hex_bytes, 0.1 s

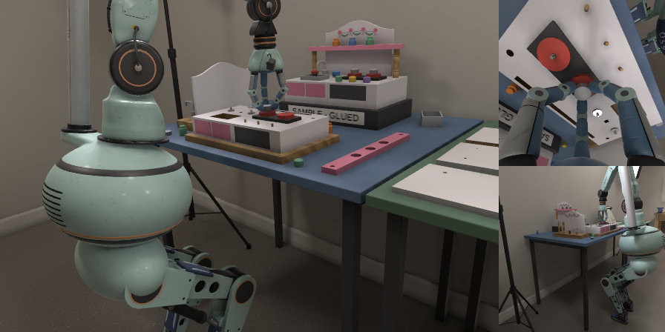R 37 188 1058, -1 100 1, -92 -1 40, 24, tips 0 -19 147, 18 11 147, -18 11 147. Base. Camera 1060, -2 32 95, 100 7 0

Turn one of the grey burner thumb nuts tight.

8037F68007FB803AB7F078008008007EB7F07EF80F7F07EF800800800
